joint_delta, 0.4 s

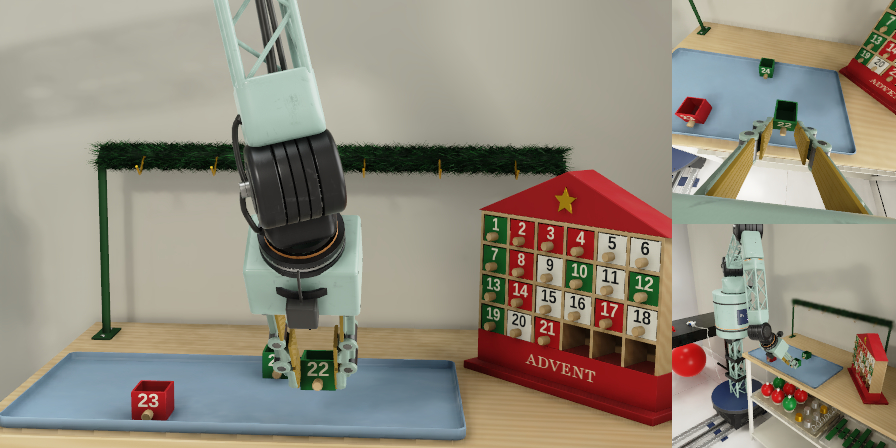R joints 28 65 99 51 50 18, 725 -140 87, 3 66 -75, 100 -3 1, 43. Torso joints 342. Base. Camera 796 -1362 448, -4 99 -15, 100 4 1

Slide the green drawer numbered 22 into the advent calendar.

R480490483585505549491 B500500500
